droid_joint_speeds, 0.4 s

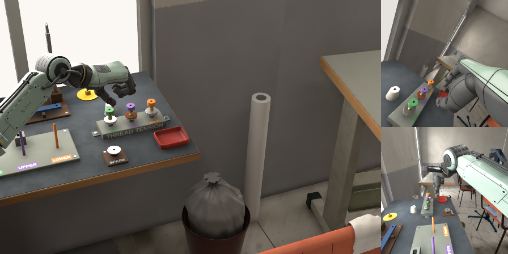R joints 32 -7 121 -16 -59 25, 502 -295 939, 31 -21 -93, 54 -76 35, 21, tips 19 28 149, 20 84 150, 8 52 89, -13 48 80. Torso joints 692. Camera -969 -651 1916, 81 9 -58, 12 -99 1

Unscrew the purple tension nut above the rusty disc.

[-0.09, 0.43, -0.40, 0.00, -0.51, -0.06, 0.81, 0.000, 0.000, 0.000, 0.000, 0.000, 0.000, 0.000, 0.000, 0.000, 0.000, 0.000, 0.000, 0.000]
